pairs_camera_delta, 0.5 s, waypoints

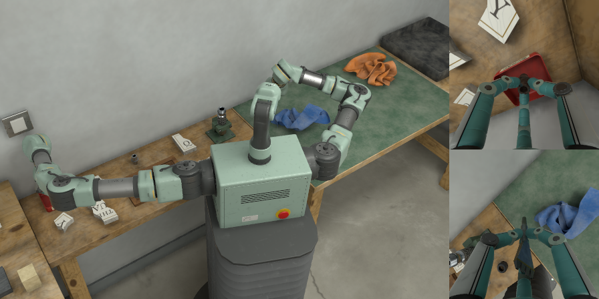R 192 -216 2050, -11 31 95, 76 64 -12, 7, tips 0 -11 146, 10 6 146, -10 6 146. L -631 154 1838, 0 70 71, -83 40 -40, 16, tips 0 16 146, 14 -8 146, -13 -7 145. Base. Camera 1478, 0 -71 -71

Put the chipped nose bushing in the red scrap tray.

R: position x=+0 y=+0 z=+0 grip=-7 thumb thumb_x=+0 thumb_y=+12 thumb_z=-6 index index_x=-14 index_y=-9 index_z=-9 middle middle_x=+15 middle_y=-9 middle_z=-10 | L: position x=+0 y=+15 z=+15 grip=-15 thumb thumb_x=+1 thumb_y=-19 thumb_z=-11 index index_x=-22 index_y=+13 index_z=-16 middle middle_x=+19 middle_y=+13 middle_z=-13 | base forward=+0 left=+0 turn_left=+0.0
